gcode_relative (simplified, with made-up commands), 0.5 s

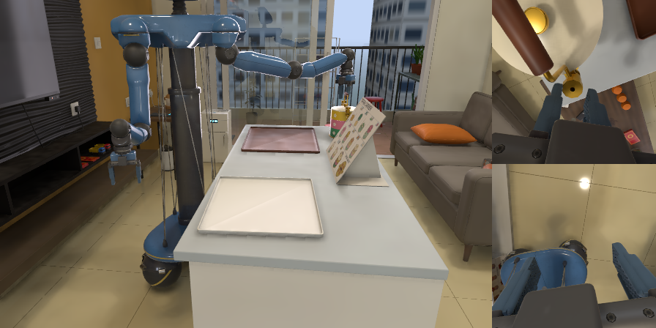R 452 -272 787, 5 0 -100, 0 -100 0, 94. L 15 877 1021, 0 0 -100, -81 -59 0, 30. Base. Camera 1934 -31 1361, -93 17 -34, 18 98 -1

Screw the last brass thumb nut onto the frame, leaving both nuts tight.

T2 G91 G1 X0.6 Y0.2 Z0.9 A0.1 B0.0 C55.9 S34.1
